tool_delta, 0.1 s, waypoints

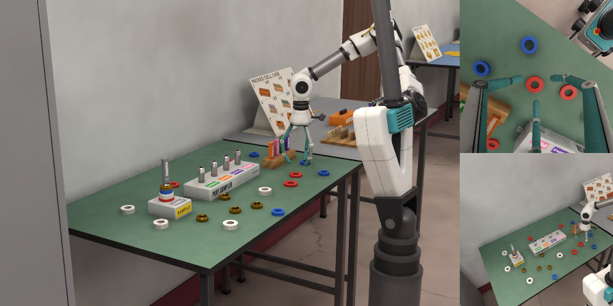R 257 731 2310, 0 100 0, -52 0 -85, 70, tips 0 -41 200, 36 21 200, -36 21 200. Base. Camera 795, 0 29 96, 100 2 0

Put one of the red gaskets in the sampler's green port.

R493506520500499500501t500500500i500500500m500500500
